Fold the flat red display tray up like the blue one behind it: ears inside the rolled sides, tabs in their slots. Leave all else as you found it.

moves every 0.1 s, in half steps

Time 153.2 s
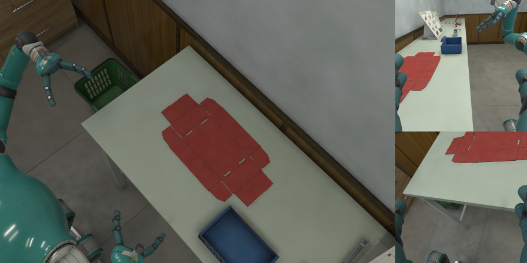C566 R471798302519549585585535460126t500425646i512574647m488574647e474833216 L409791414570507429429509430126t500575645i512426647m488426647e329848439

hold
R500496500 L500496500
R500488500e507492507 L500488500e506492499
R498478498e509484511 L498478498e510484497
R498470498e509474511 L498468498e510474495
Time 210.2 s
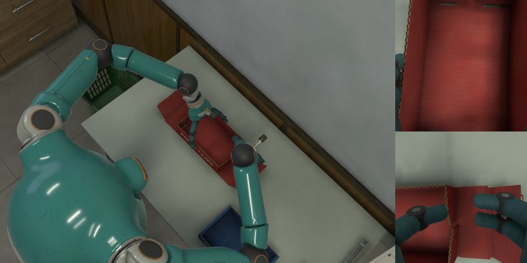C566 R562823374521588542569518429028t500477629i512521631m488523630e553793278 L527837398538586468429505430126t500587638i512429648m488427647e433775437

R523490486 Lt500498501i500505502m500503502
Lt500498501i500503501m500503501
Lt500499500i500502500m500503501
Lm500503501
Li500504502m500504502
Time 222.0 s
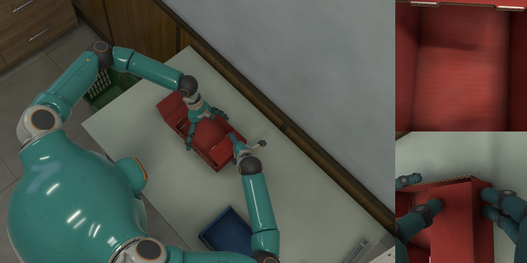C566 R553832385501577564561550439045t500469644i512530646m488532646e558780272 L526840397536587466428502430126t500597630i512413638m488407634e434777436

R498516502489508467500t500504500i500497500
R498514502491506469500t500504500i500497500m500496500
R498516502489506469500t500504500m500496500e490530525
R500516502489506469500t500504500i500497500m500496500e484544526
R502516498495506472500t500504500i500497500e483548514
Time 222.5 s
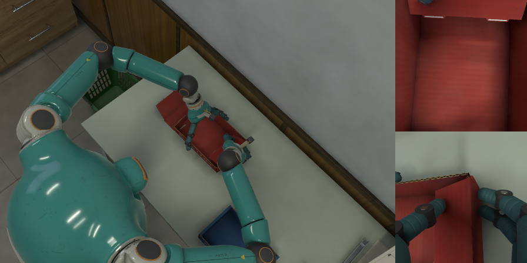C566 R553835385525579556568527432037t500473644i512527646m488528646e556785279 L526840397536587466428502430126t500597630i512413638m488407634e434777436

R506514495500504476500t500504500i500497500m500497500e482548502 Lt500497502
R508516495500504478500t500504500i500497500m500497500e482550498 Lt500499501m500501501
R506516495502502478500i500497500m500497500e480548498 Lt500501499i500499499m500499499
R508520499502500476500t500504500i500497500m500497500e476550498 Lt500502498i500498498m500498499
R508520503500500476500m500497500e474548503 Lt500501499
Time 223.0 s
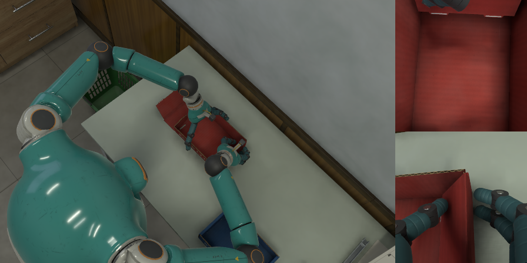C566 R554839384545569557571511431029t500476645i512522646m488523646e551798280 L526840397536587466428503430126t500599628i512412636m488405633e434777436

R508518501498498482500t500505499i500497499m500497499e478536502
R506516499495496488500t500505499m500497499e486522499 Li500499500
R506512497495498492500t500506498i500497499m500497499
Rt500506499i500497500m500497500
Lm500501501
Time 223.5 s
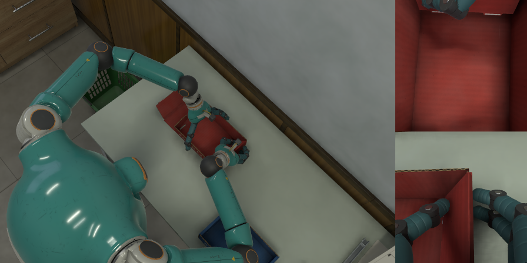C566 R554840385549566557573504432024t500479644i512520645m488520645e548803280 L526840397537587466428503431126t500599628i512410636m488404633e434777436

Rt500507498i500496499m500497499
Ri500495499m500496499 Lm500502501
R508510497502498496500t500508498e495512490
R508512495507494489500t500509497i500495498m500496498e484528478 Lt500499501m500503502
R506514495509494485500t500511497i500492498m500493498e477538474
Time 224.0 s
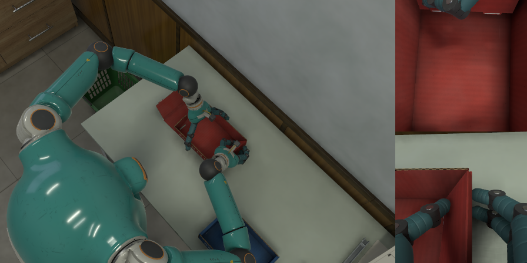C566 R555840385551561561575503434022t500480644i512519645m488518645e546806278 L526840397537587466428503431126t500599628i512410636m488405633e434777436

R506518495506496483500t500512497e474538480
R506520495503500486500t500510497i500493498m500496499e477532488
R506520495499502490500t500508498i500494499m500497500e480526496
R508522495497504494500t500506499i500495499m500498501e480524498
R508524495497504494500t500505499i500496499m500499501e480526498 Lm500503502
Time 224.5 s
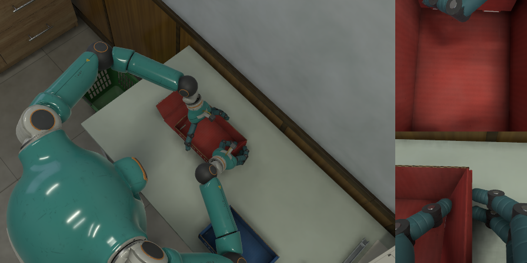C566 R555841384556555562575497434019t500481644i512518645m488517645e541813276 L526840397537587466428503431126t500599628i512410636m488404633e434777436

R508524495497504494500i500497499m500499500e478528498
R508526495499506494500e476530496
R509528493501506492500t500504499e473530495
R509528493501506492500i500498500e471530493
R509530493501508492500e469532493
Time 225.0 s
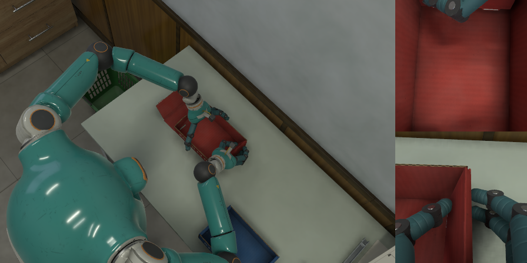C566 R555841384559556559573494432018t500482644i512517645m488517645e537817277 L526840397537587466428503431126t500599628i512410636m488405633e434777436

R509530493503508492500i500499500e469532491 Lt500499501
R509530493505508491500m500501500e469532489 Lm500503502
R511532493507508491500t500505499i500498500m500498500e467532487
Re469530487
hold
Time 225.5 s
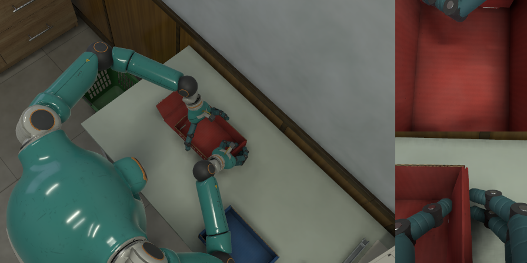C566 R555842384560556557571494430016t500482644i512515645m488515645e533821278 L526840397537587466428503431126t500599628i512410636m488405633e434777436

Rt500505499
Lm500503502
hold
Re495506486
Re517486488
